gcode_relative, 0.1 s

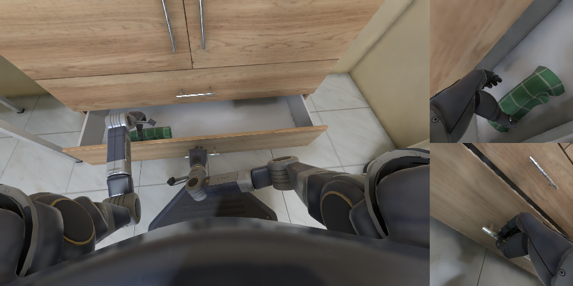R 388 62 178, 37 -1 -93, 93 1 37, 2, tips 15 42 122, 19 59 126, 4 60 126, -13 62 122, -28 58 109. L 547 320 225, -3 14 -99, -100 0 3, 92, tips 15 7 125, 21 -101 125, 4 -100 126, -13 -101 122, -28 -100 105. Base. Head -5 64. Camera 94 -5 926, 43 -4 -90, -9 -100 0

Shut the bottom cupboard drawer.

T1 G91 G1 X0.0 Y0.0 Z0.0 A0.0 B0.0 C0.0 S0.0
T1 M100 (little) 0.8 1.0 -0.1
T2 G91 G1 X-3.0 Y0.4 Z26.8 A0.1 B-0.5 C0.0 S92.6
